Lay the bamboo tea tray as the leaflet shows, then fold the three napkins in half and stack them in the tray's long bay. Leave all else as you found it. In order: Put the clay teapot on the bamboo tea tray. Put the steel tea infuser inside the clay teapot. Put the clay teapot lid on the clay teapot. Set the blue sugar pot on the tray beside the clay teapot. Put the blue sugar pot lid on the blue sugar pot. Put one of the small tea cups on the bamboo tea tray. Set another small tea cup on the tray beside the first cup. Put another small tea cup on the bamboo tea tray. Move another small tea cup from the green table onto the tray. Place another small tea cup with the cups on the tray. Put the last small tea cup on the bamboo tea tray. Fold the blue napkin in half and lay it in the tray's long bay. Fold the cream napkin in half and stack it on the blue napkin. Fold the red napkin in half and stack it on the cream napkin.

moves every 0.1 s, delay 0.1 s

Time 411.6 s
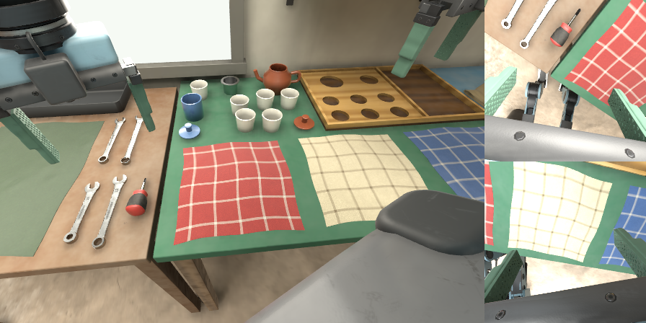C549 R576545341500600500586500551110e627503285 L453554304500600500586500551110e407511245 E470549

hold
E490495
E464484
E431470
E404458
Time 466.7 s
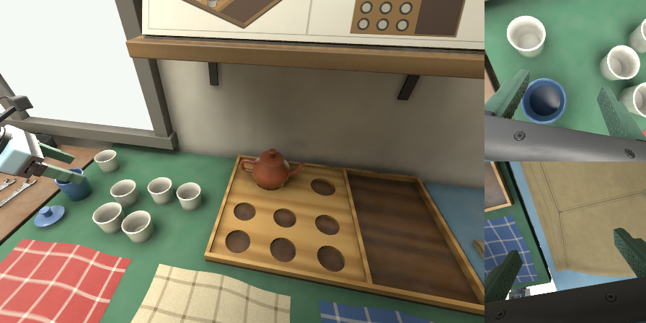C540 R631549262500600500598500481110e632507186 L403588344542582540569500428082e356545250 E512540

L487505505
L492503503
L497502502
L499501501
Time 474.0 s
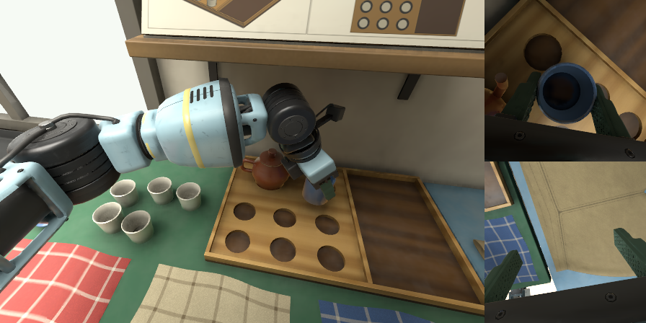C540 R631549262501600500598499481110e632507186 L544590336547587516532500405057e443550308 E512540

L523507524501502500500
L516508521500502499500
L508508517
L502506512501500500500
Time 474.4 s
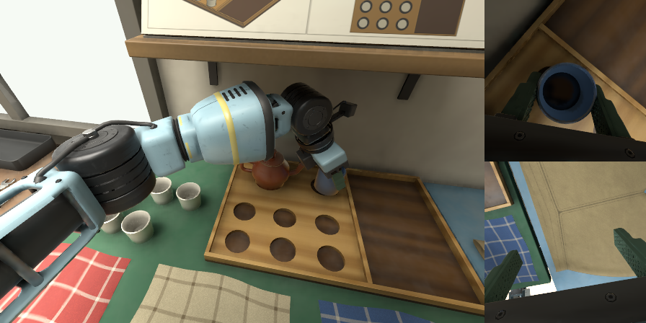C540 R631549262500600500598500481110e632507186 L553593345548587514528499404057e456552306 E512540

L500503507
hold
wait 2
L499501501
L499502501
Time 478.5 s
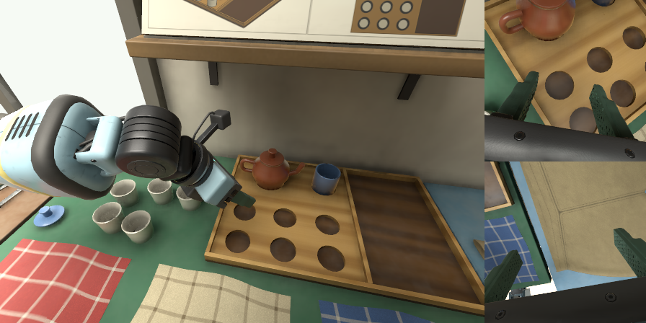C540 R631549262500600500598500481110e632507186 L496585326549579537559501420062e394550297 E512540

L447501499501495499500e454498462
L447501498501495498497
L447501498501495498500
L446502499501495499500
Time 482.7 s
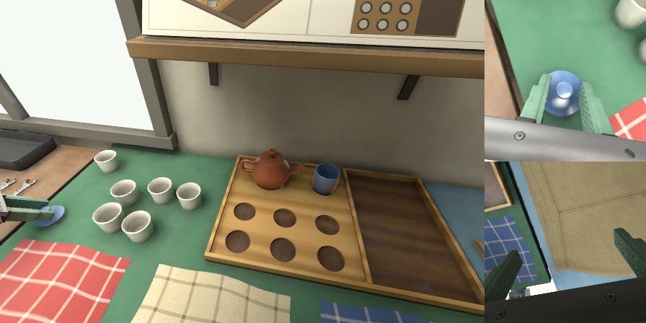C540 R631549262500600500598500481110e632507186 L392602326543576548575500434034e353542227 E512540

hold
L500500500500500500497
hold
L500500500500500500497
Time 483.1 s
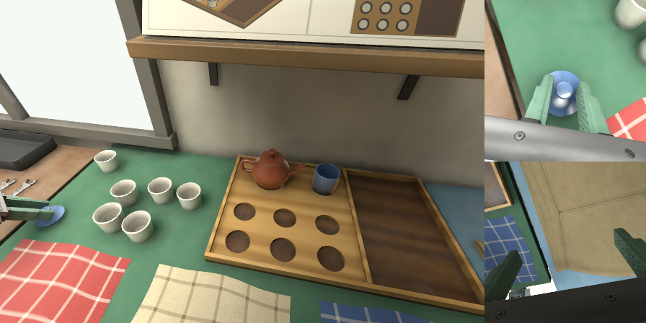C540 R631549262500600500598500481110e632507186 L392602326543576548575500434028e353542227 E512540

hold
L500500500500500500497
hold
L500500500500500500497
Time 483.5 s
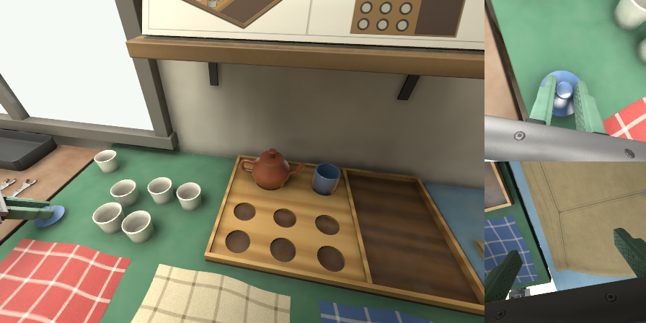C540 R631549262500600500598500481110e632507186 L392602326543576548575500434022e353542227 E512540

hold
L500500500500500500497
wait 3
L500496500
L501491500
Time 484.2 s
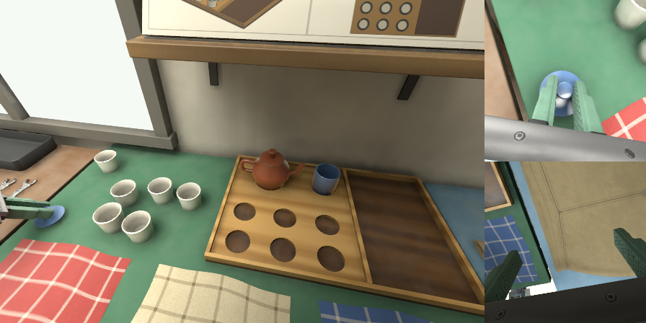C540 R631549262500600500598500481110e632507186 L392602326543576548575500434019e353542227 E512540

L502484499
L504478499e500502496
L512476499
L522478499
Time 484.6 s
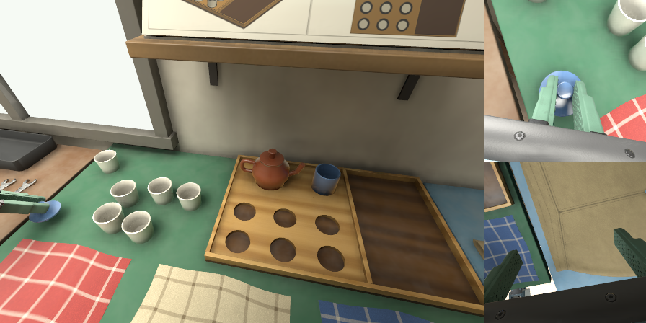C540 R631549262500600500598500481110e632507186 L394594326543576548575500434019e353542225 E512540

L534483499
L543487499
L549489498
L551490498
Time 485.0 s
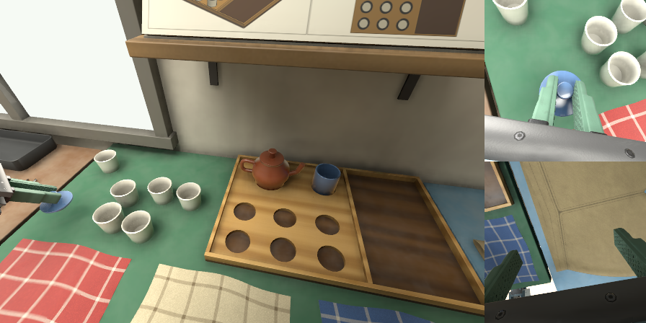C540 R631549262500600500598500481110e632507186 L409587325542577549575500434019e353542231 E512540

L552492499
L553494500
L554497500
L554499500
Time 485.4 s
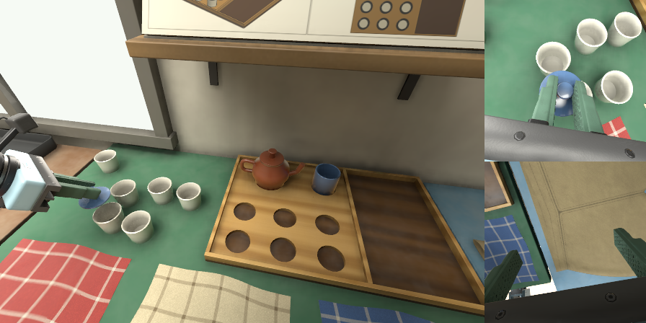C540 R631549262500600500598499481110e632507186 L432584325542576549575501434019e355544246 E512540

L554499500499501500500e517509550
L554499500e522507551
L554498501e526506551
L554499500e532507551
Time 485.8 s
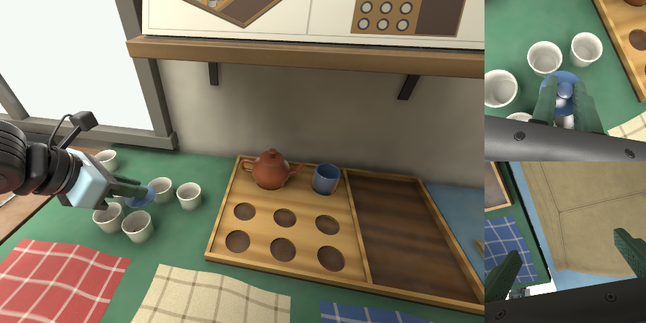C540 R631549262501600500598499481110e632507186 L455584326542577548575500433019e365548268 E512540

L554499501e538507550
L554500501e542507547
L554499501e547505544
L554499500e550503540
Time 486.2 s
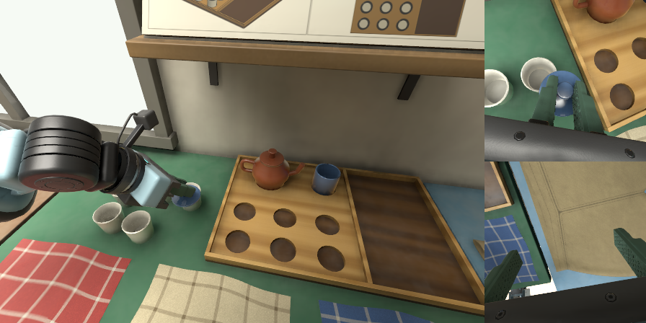C540 R631549262501600500598499481110e632507186 L478584327543577548575500433019e383551289 E512540

L554499500e552502535
L555498500e552501530
L554499501e554501525
L553499501e554500521
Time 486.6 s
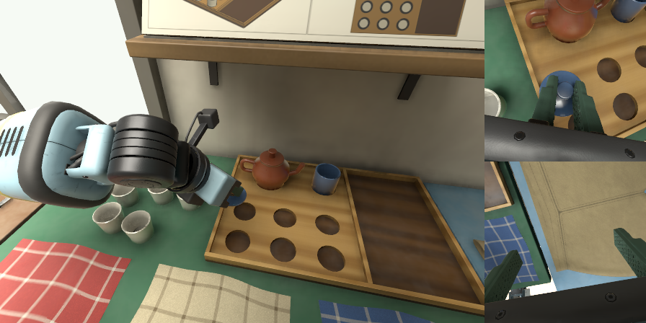C540 R631549262501600500598499481110e632507186 L502583327543577548575500434019e405552302 E512540

L554499501e554499517
L554499501e554499512
L550499505e550498507
L546500511
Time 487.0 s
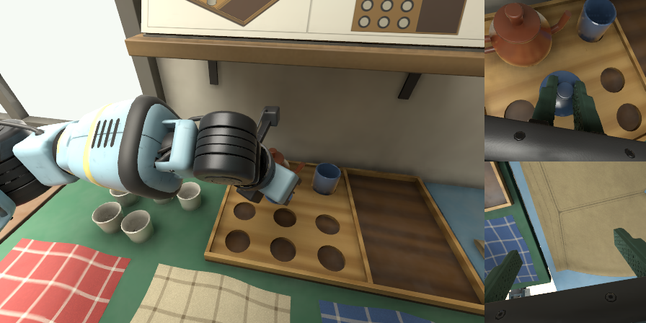C540 R631549262501600500598499481110e632507186 L525583328543577548575500434019e428551308 E512540

L541500520
L536500526
L532500529
L529500529
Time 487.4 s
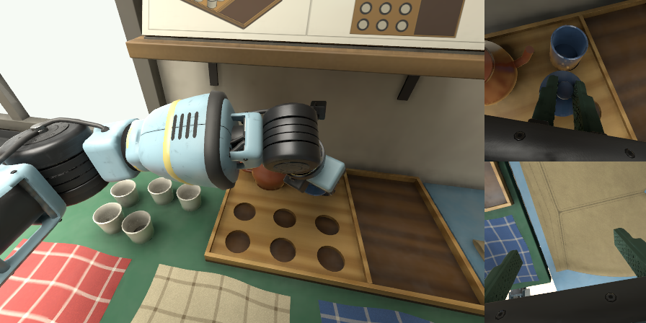C540 R631549262500600500598500481110e632507186 L542583337542577548575500434019e445551308 E512540

L522501526e524497497
L515501522
L509501515
L504500509
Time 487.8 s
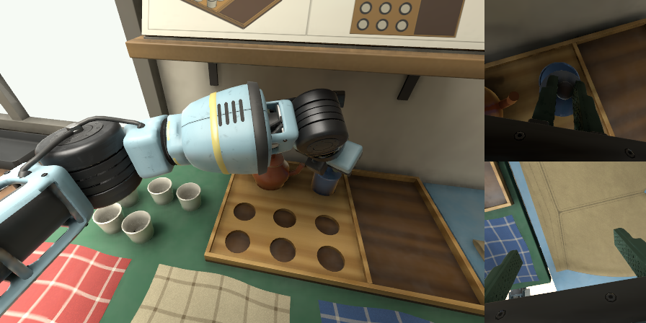C540 R631549262500600500598500481110e632507186 L551584347542577548575500434019e453550307 E512540

L501500505
hold
L500500500
hold
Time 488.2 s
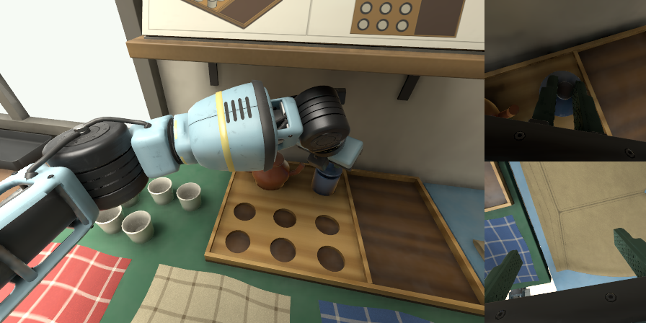C540 R631549262500600500598500481110e632507186 L552584349543577548575500433019e454550306 E512540

hold
L500501500
L500503500
L500505500
L500506500
L500505500
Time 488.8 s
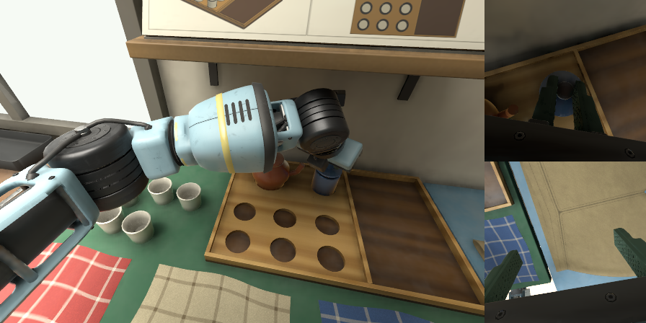C540 R631549262500600500598500481110e632507186 L552585349543577548575500433019e454551306 E512540

L500503500
L500502500
hold
hold
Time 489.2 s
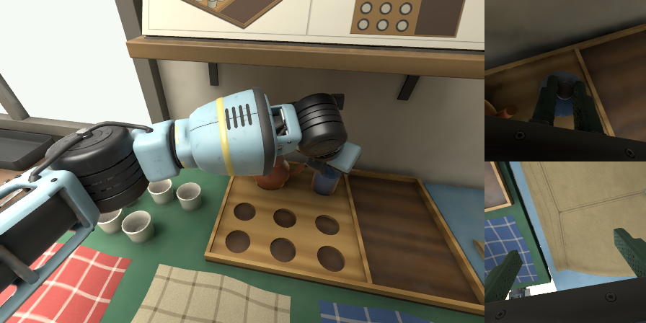C540 R631549262500600500598500481110e632507186 L552587349543577548575500433019e454552306 E512540

hold
L500499500500500500527
hold
hold
hold
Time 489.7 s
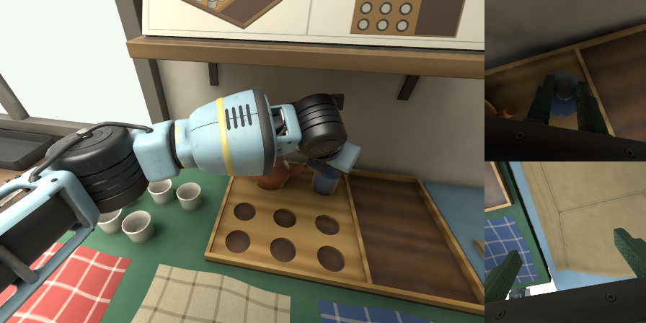C540 R631549262500600500598500481110e632507186 L552587349543577548575500433040e454552306 E512540

hold
hold
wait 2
L497499497
L494498494
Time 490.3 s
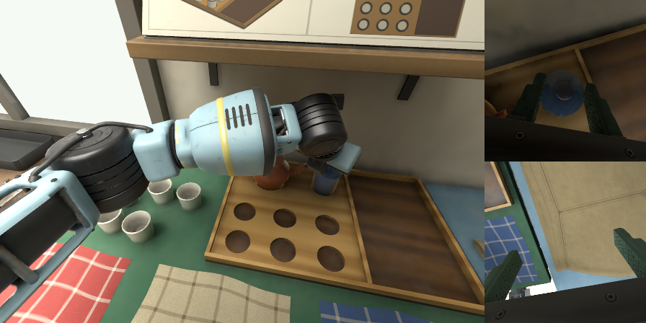C540 R631549262500600500598500481110e632507186 L551586348543577548575500433046e453552306 E512540

L489495489
L485494484500501500504
L478496481499503501500e475496504
L471500479498505503508
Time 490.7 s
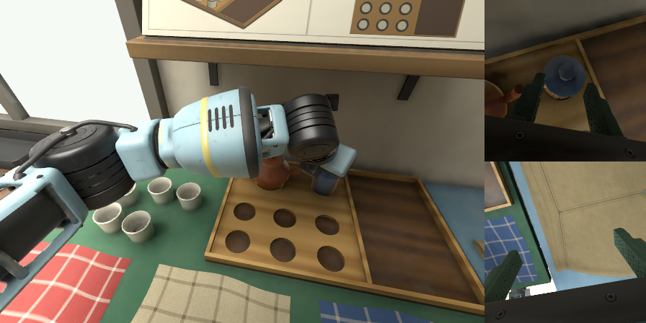C540 R631549262500600500598500481110e632507186 L545584342543577547573500432050e445551308 E512540

L465503477497507504500
L462504477496509504505
L460506478495510505500
L459506480495510505504
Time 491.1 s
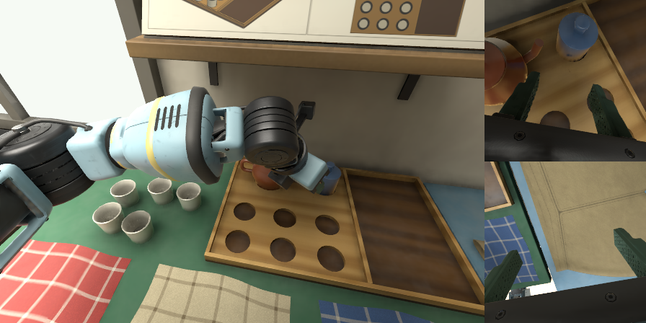C540 R631549262500600500598500481110e632507186 L531585333544581540566501425060e434551308 E512540

L457506488496509505500e458499494
L455505497497508504500e459496492
L454504504497508504500
L453504507497508504506
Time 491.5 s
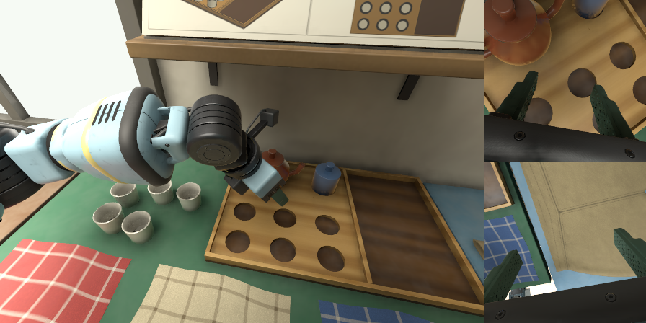C540 R631549262500600500598500481110e632507186 L510588330543586529555501416064e411551305 E512540

L453503509498507504500
L453503509498507504503
L452504509498507504500
L453504510498506504500e470498483
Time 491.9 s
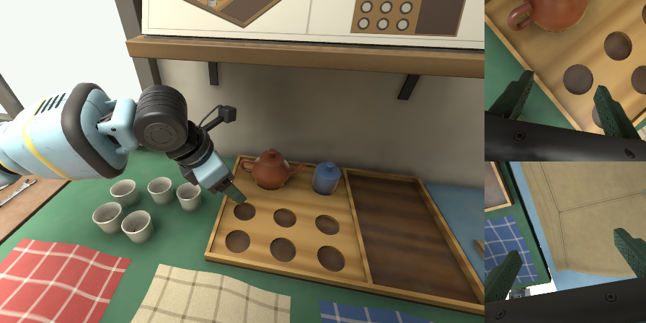C540 R631549262500600500598500481110e632507186 L490589333541589521545501411073e395551298 E512540

L456506509498505503500e473497483
L461507508498504502500e475498483
L470511506
L481514504500500501500
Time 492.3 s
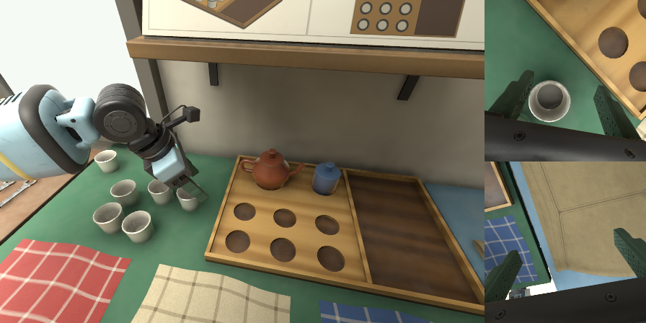C540 R631549262500600500598500481110e633507186 L473592336539590517540500408073e385551291 E512540

L491518502
L497518501
L500514501
L500510500
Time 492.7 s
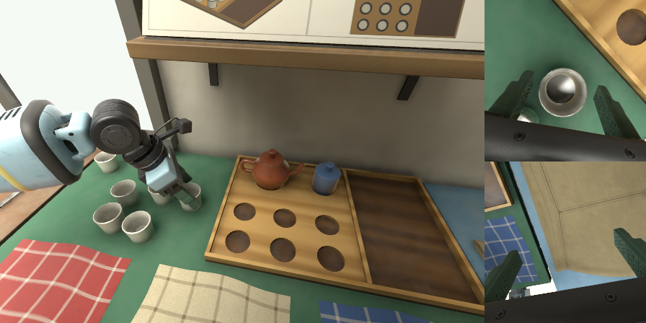C540 R631549262500600500598500481110e632507186 L471600337539591517540500408073e383554289 E512540

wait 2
L500500500
hold
L500501500500500500497
hold
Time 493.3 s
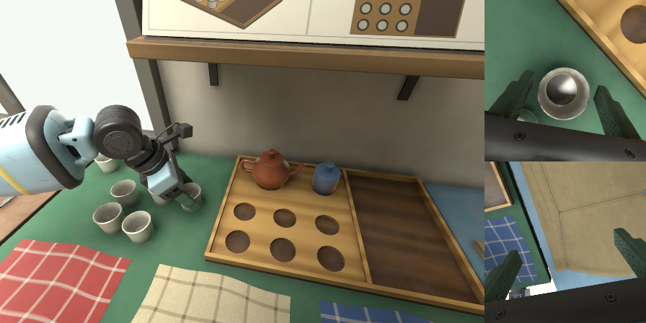C540 R631549262500600500598500481110e632507186 L471601337539591517540500408072e383555289 E512540

L500500500
L500500500500500500497
hold
L500500500500500500497
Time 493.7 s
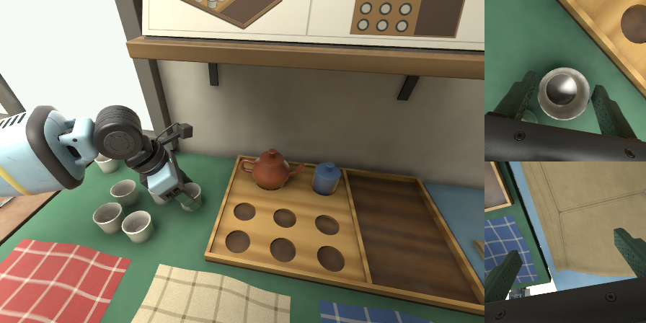C540 R631549262500600500598500481110e632507186 L471601337539591517540500408067e383555289 E512540

hold
L500500500500500500497
hold
L500500500500500500497
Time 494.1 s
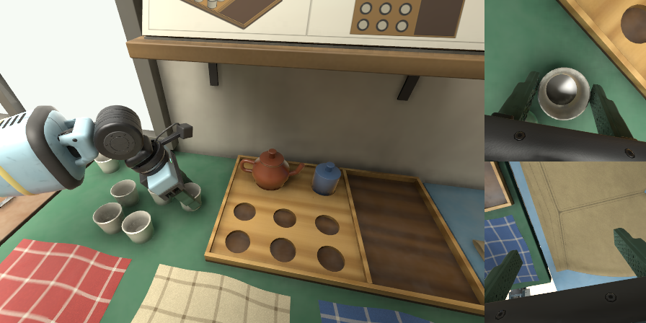C540 R631549262500600500598500481110e632507186 L471601337539591517540500408061e383555289 E512540

hold
L500500500500500500497
hold
L500500500500500500497
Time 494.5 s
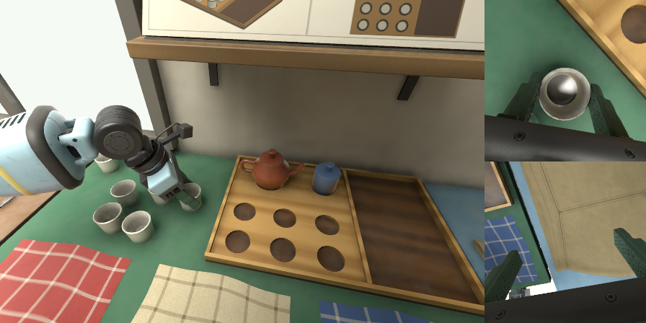C540 R631549262500600500598500481110e632507186 L471601337539591517540500408054e383555289 E512540

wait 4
L501496500
L502491500
L505484499
L509481498
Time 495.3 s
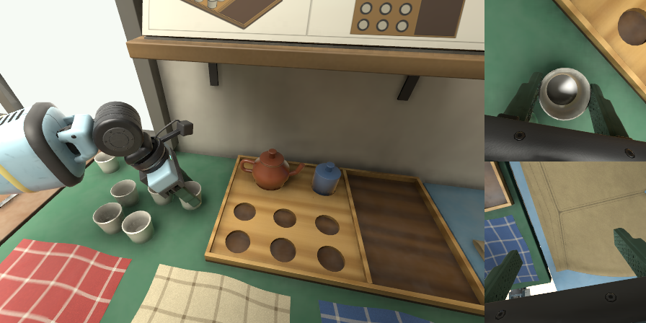C540 R631549262500600500598500481110e633507186 L472597337539591517540500408054e384554290 E512540

L518484496
L529489493
L538494491500499500500e528494519
L545498490
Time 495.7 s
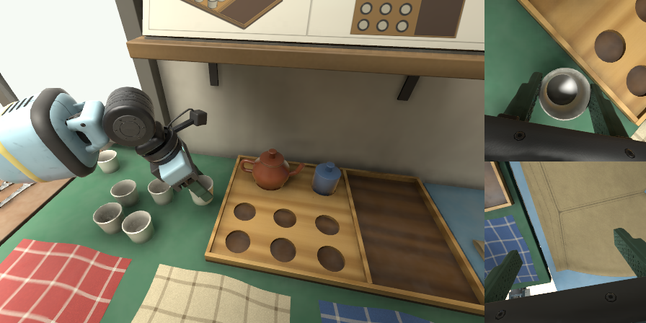C540 R631549262500600500598499481110e632507186 L483592334538591517540500409054e392552295 E512540

L548499489500498500500
L549500488
L549500489500498500500
L549500489500498500500e544498515
